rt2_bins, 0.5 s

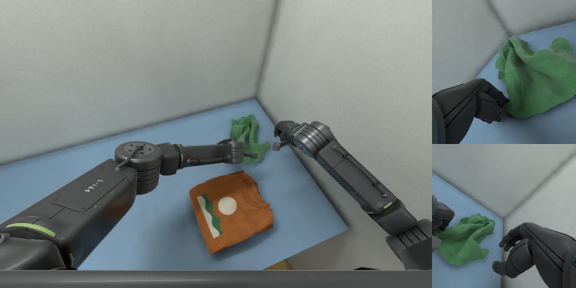R 526 -221 962, 14 1 -99, 99 5 14, 28, tips 12 19 104, 18 59 105, 4 60 106, -10 60 102, -23 61 91. L 556 -59 816, 1 0 -100, -100 -9 -1, 0, tips 10 -35 105, 21 -38 104, 2 -43 106, -11 -38 103, -23 -39 92. Base. Head 0 54. Camera 127 -2 1499, 58 0 -82, 0 -100 0

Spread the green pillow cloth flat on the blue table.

0 128 128 128 128 128 128 168 128 128 128 128 128 128 128 128 128 128 128 128 128 128 128 120 149 138 130 117 122 255 128 128 128 128 128 128 128 128 128 128 128 128 128 128 128 128 128 128 128 128
